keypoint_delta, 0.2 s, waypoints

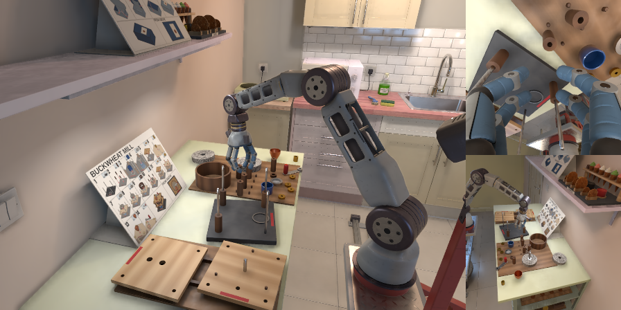R 45 587 1129, 11 98 -14, 82 -1 58, 34, tips 19 -25 147, 18 25 147, -18 25 147, -18 -25 147. Base. Camera 746, 1 43 90, 100 -1 0

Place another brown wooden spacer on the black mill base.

R508547513488502504498503506t500500500i500500500m500500500r500500500 B500500500
